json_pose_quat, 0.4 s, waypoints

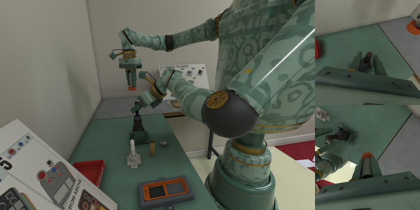R 506 -204 231, -1 0 -100, 78 -62 0, 22. L 476 -69 148, 68 -35 -64, -46 -89 0, 34. Base. Camera 400 539 374, -2 -94 -33, -100 3 -2
{"right": {"position": [0.506, -0.204, 0.231], "rotation": [0.001, -0.901, -0.434, 0.003], "gripper": 0.022}, "left": {"position": [0.476, -0.069, 0.148], "rotation": [0.100, 0.879, -0.214, 0.413], "gripper": 0.034}, "base": [0.000, 0.000, 0.000]}

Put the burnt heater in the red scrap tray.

{"right": {"rotation": [0.000, -0.901, -0.434, 0.001], "gripper": 0.015}, "left": {"position": [0.476, -0.068, 0.150], "rotation": [0.102, 0.879, -0.212, 0.414], "gripper": 0.000}}
